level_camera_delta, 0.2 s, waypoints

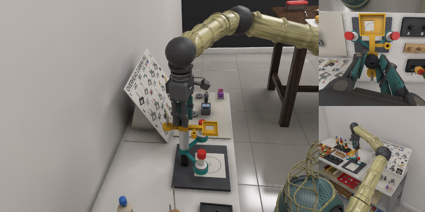R 37 520 710, 0 100 0, -43 0 -90, 33. Camera 1529, -4 55 83, 100 8 0

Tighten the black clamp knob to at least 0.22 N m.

R501499499500554500492
